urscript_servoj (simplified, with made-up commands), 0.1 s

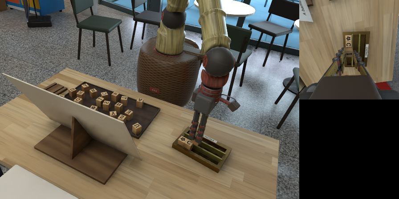R joints -30 30 26 66 0 58 130, 635 343 102, -1 -1 -100, -99 17 1, 25. Torso joints 177. Base. Camera 1265 405 668, -75 -30 -59, -42 90 7
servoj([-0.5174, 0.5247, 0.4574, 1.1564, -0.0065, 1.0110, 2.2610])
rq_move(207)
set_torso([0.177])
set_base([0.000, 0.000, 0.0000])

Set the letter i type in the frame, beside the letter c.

servoj([-0.5206, 0.5344, 0.4610, 1.1518, -0.0023, 0.9946, 2.2714])
rq_move(255)
set_base([0.000, 0.000, 0.0001])
